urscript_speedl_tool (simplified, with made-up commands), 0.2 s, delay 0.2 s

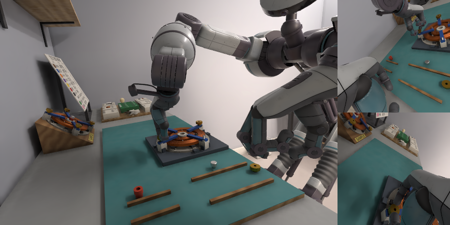R -45 240 602, 0 100 0, -21 0 98, 8, tips 24 38 133, 26 77 135, 9 56 78. L 187 187 316, 0 100 0, 98 0 -20, 17, tips 24 -32 133, 26 -84 135, 9 -54 93. Base. Camera 313, -2 25 97, 100 9 0

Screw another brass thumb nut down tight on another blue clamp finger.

right: speedl(in_tool([0.001, 0.006, 0.004, -0.01, -0.04, -0.57]), a=5)
right: rq_move(236)
right: set_thumb([-0.004, -0.029, 0.011])
right: set_index([-0.004, 0.025, 0.006])
right: set_middle([0.000, 0.000, 0.000])
left: speedl(in_tool([0.000, 0.000, 0.000, 0.00, 0.00, 0.00]), a=5)
left: rq_move(219)
left: set_thumb([0.000, 0.000, 0.000])
left: set_index([0.000, 0.000, 0.000])
left: set_middle([0.000, 0.000, 0.000])
set_base([0.000, 0.000, 0.00])
